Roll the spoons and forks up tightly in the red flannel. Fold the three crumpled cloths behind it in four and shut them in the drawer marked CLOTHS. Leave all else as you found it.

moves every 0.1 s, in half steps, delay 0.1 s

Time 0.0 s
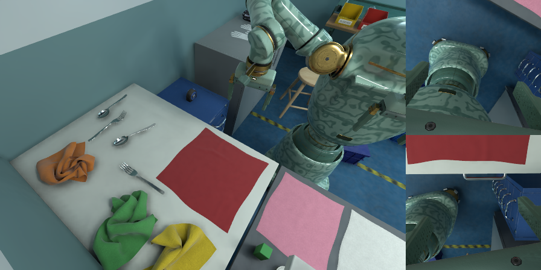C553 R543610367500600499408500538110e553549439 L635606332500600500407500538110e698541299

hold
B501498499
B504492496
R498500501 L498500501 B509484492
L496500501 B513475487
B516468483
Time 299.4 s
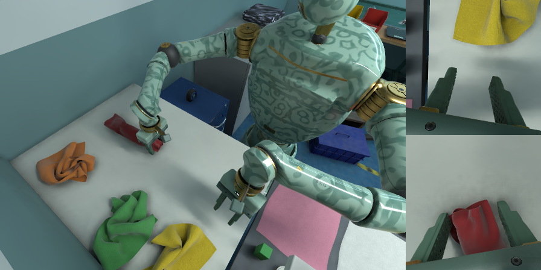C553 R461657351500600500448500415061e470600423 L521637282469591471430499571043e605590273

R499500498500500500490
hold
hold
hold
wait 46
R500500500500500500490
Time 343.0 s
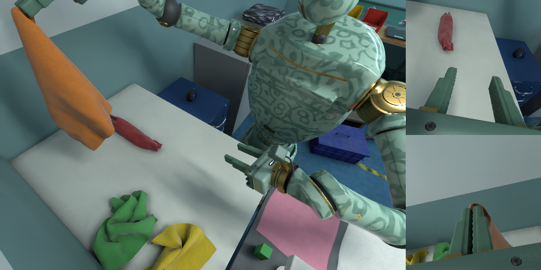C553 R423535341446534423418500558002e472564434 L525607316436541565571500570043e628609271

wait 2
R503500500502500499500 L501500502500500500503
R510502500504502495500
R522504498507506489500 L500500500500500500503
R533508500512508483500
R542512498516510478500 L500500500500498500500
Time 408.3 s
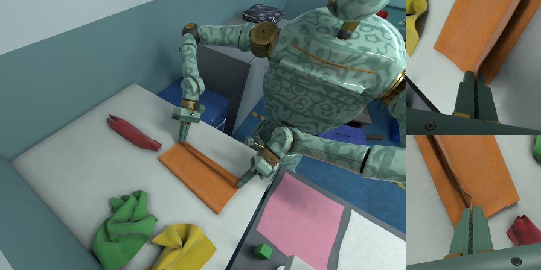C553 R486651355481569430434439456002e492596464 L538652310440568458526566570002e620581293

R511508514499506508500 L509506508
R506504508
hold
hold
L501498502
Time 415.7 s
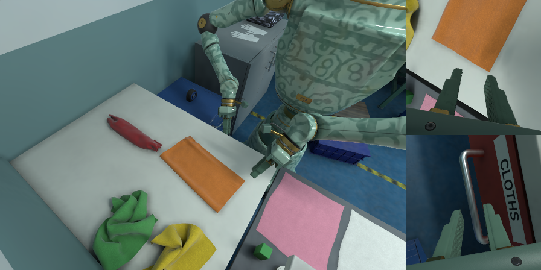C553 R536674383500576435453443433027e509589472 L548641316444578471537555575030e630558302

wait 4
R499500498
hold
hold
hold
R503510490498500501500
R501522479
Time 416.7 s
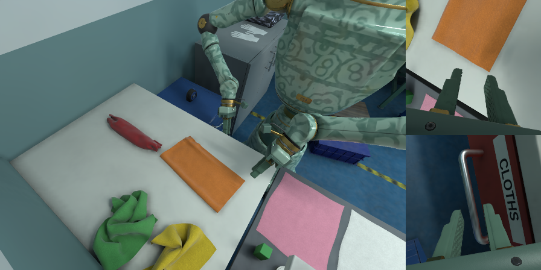C553 R536674382500576435453443433027e509590472 L548641316444578471537555575030e630558302

R500528474497500502500
R499528476
R500528477497500502500
R500524477
R502514486
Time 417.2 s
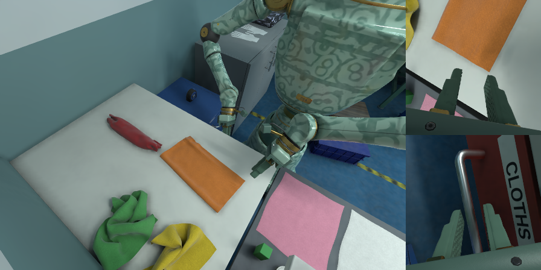C553 R536682376499574433454440435027e512597467 L548641316444578471537555575030e630558302

R501504494
hold
hold
R500498500500500500494
hold
hold
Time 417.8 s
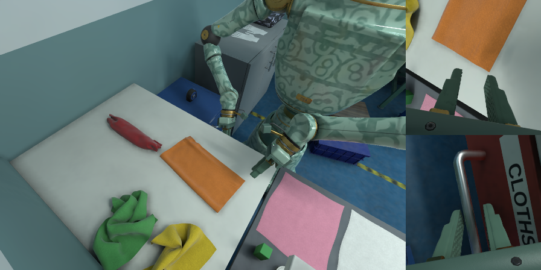C553 R536683374499574433454440435026e513599465 L548641316444578471537555575030e630558302

R501500502498500501494
hold
R499498498500500500494
hold
R498496497500500500496
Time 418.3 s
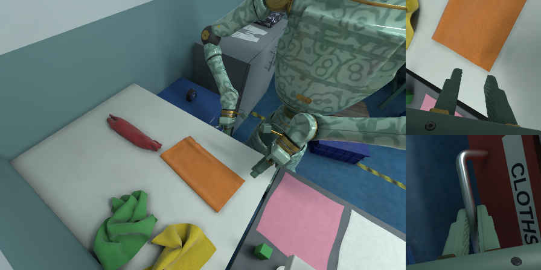C553 R536683375499574433454440435012e514599466 L548641316444578471537555575030e630558302

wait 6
R500496500
R501496502
R504498505
R505498506498500501500e502496503
hold
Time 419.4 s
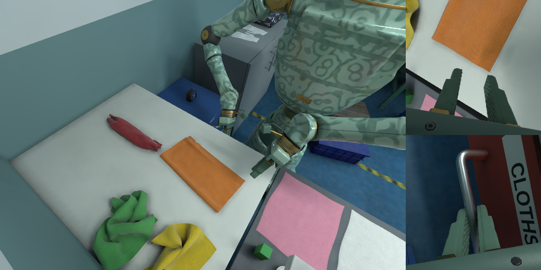C553 R536683375499574433453440435012e514599466 L548641316444578471537555575030e630558302

R504498505
hold
hold
R510498513502500499500
R516498523503500498500
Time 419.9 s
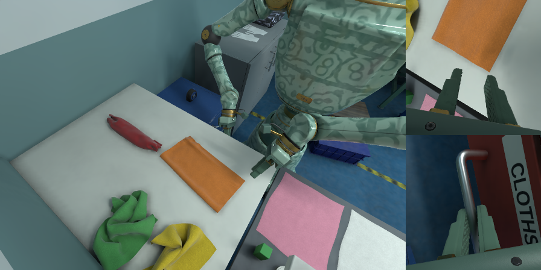C553 R537683376499574433454440435012e514598466 L548641316444578471537555575030e630558302

R523498533506500495500
R527498538508500494500
R530498542509500493500
R532500544509500493500
R530500542511500491500
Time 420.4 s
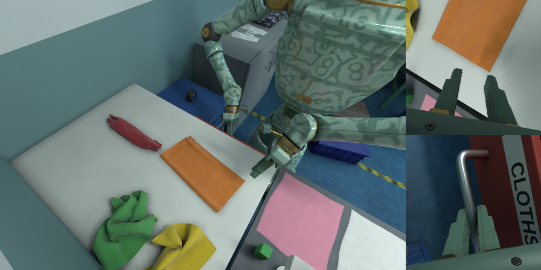C553 R542683383501578437451445432012e514597470 L548641316444578471537555575030e630558302

R530500542513500490500
R530500542513500490500
R530500542514500489500
R528500539514500489500
R523500533513500490500
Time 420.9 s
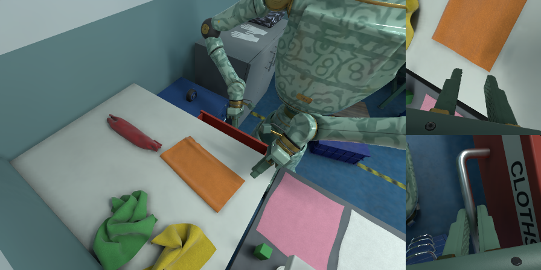C553 R550683394507584446448457426012e513594473 L548641316444578471537555575030e630558302

R517500525509500493500
R512500519508500494500
hold
hold
hold
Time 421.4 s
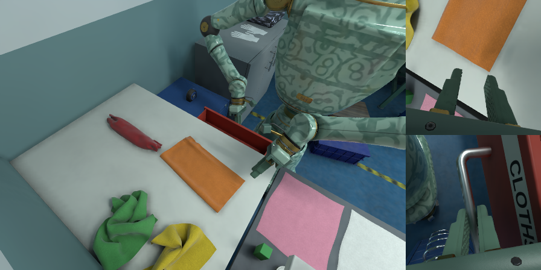C553 R554683400512587452446466423012e512592473 L548641316444578471537555575030e630558302

R511500514505500496500
R519500528508500494500
R525500536511500491500
R524500534511500491500
R524500534511502491500
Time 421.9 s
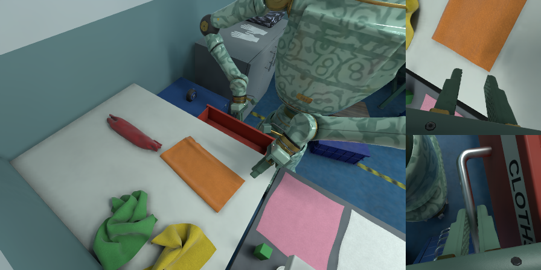C553 R558683405516589458445473421012e512591474 L548641316444578471537555575030e630558302

R522498531509502493500
R514498522506500495500
hold
hold
hold
R505500506502500499500
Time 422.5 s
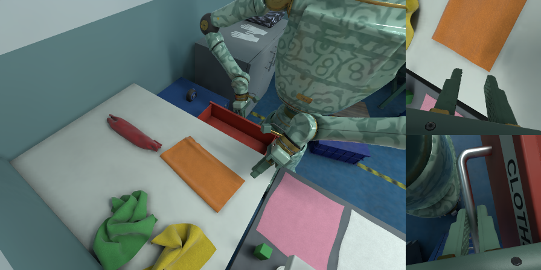C553 R562683411520591463444479420012e512590475 L548641316444578471537555575030e630558302

R511500514503500498500
R513500520505500496500e497496500
R513500520505500496500e496496498
R512500519505500496500
R512500519
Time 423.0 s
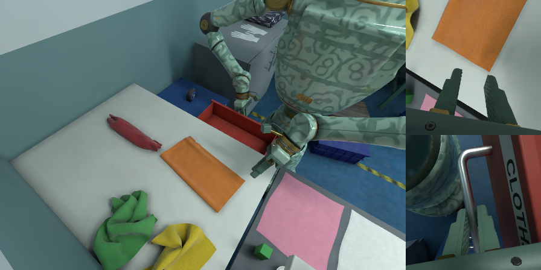C553 R564683414522591465443482419012e512590475 L548641316444578471537555575030e630558302

R509500511503502498500
R504500505
hold
R500500500500500500500
hold
R500500500500500500506
hold
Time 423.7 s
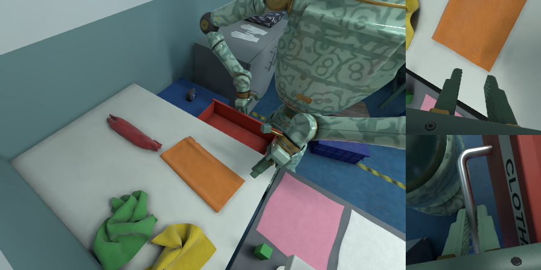C553 R565683416522592466443484419012e512589476 L548641316444578471537555575030e630558302

R500500500500500500511
R501498502
R500492503499500498505
R493468513495500494500
R486446524492498486500
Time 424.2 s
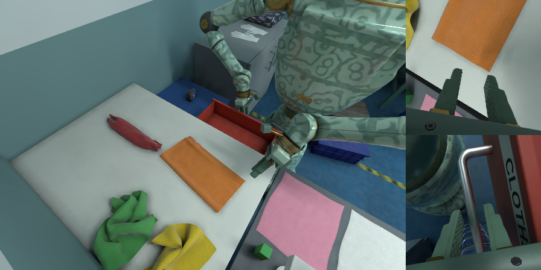C553 R565682417523591466443484419028e512589476 L548641316444578471537555575030e630558302

R484434525492496476500
R488434517495496468500
R492444509501496469500
R495458504506496472500
R494462499509496475504
